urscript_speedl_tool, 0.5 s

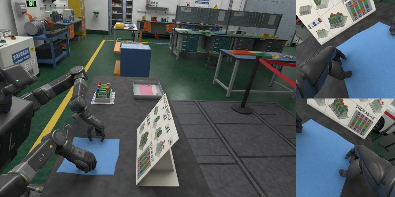R -235 697 658, -2 99 17, 100 1 3, 28, tips 15 17 124, 15 76 125, 6 43 75, -10 40 67, -21 39 60. L -239 696 863, -1 98 -18, -100 -1 -3, 27, tips 15 -17 125, 15 -76 125, 6 -43 74, -10 -40 66, -22 -39 59. Base. Camera 1513, 3 44 90, 100 -8 0

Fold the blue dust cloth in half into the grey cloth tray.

speedl(in_tool([0.000, -0.001, 0.008, 0.00, 0.00, 0.00]), a=5) # right
rq_move(181) # right
set_thumb([0.000, 0.000, 0.000]) # right
set_index([0.000, 0.000, 0.000]) # right
set_middle([0.000, 0.000, 0.000]) # right
set_ring([0.000, 0.000, 0.000]) # right
set_little([0.000, 0.000, 0.000]) # right
speedl(in_tool([0.000, 0.001, 0.011, 0.00, 0.00, 0.00]), a=5) # left
rq_move(182) # left
set_thumb([-0.001, 0.000, -0.002]) # left
set_index([0.000, 0.000, 0.000]) # left
set_middle([0.000, 0.000, 0.000]) # left
set_ring([0.000, 0.000, 0.000]) # left
set_little([0.000, 0.000, 0.000]) # left
set_base([0.000, 0.000, 0.000])
